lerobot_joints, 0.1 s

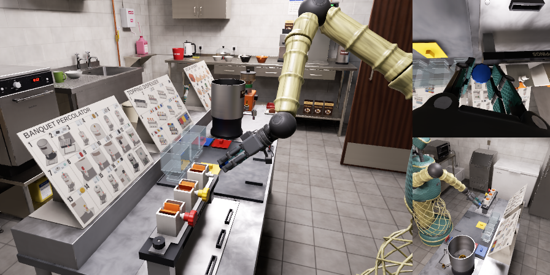R joints 127 20 38 124 -140 -54 -33, 751 -50 157, 75 3 -66, 21 93 29, 38. Torso joints 616. Base. Camera 642 829 614, 19 -91 -38, -98 -21 0
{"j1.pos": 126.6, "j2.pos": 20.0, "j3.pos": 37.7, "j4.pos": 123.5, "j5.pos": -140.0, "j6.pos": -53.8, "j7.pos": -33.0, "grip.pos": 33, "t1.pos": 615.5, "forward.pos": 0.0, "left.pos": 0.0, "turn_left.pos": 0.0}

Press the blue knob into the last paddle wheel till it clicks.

{"j1.pos": 126.2, "j2.pos": 13.4, "j3.pos": 38.7, "j4.pos": 124.0, "j5.pos": -142.1, "j6.pos": -62.7, "j7.pos": -31.2, "grip.pos": 24, "t1.pos": 615.2, "forward.pos": 0.0, "left.pos": 0.0, "turn_left.pos": 0.0}
